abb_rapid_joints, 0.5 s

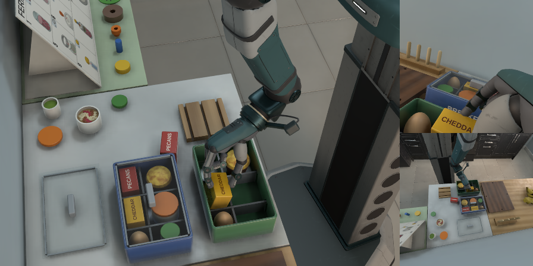R joints -18 87 121 -88 35, 436 154 82, 32 47 -82, 95 -18 27, 20, tips 15 21 124, 15 68 125, 7 45 63. Torso joints 942. Camera 725 746 1076, -24 -57 -78, -93 38 0
MoveAbsJ [-17.8,86.6,120.7,-87.5,35.2], vmax, fine, tool0;
g_MoveTo 19.9;
Set_thumb [14.9,21.4,124.1];
Set_index [14.9,67.7,125.2];
Set_middle [6.8,45.0,63.2];
Set_torso [941.8];

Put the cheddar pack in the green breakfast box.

MoveAbsJ [-17.6,89.7,117.4,-87.3,35.2], vmax, fine, tool0;
g_MoveTo 5.1;
Set_thumb [16.1,37.9,120.2];
Set_index [17.2,52.0,120.5];
Set_middle [6.8,45.1,63.2];
